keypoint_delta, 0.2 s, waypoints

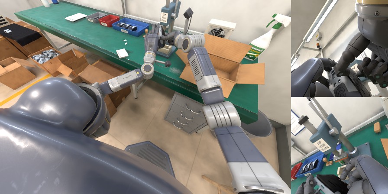R 101 279 611, -78 31 55, 61 14 78, 15, tips 17 27 106, 17 68 107, 6 44 64, -10 42 58, -22 41 52. L 70 294 614, 26 26 93, 7 95 -29, 96, tips 15 9 123, 22 -116 119, 3 -109 125, -11 -67 122, -28 -68 109. Camera 480, 0 83 55, 100 0 0

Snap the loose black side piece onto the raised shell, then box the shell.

R506498500509502511491498489t500502499i501495498m500499501r500499501l501499501 L502499498501495500503506498t497475502i498516506m502513502r501501500l500500500
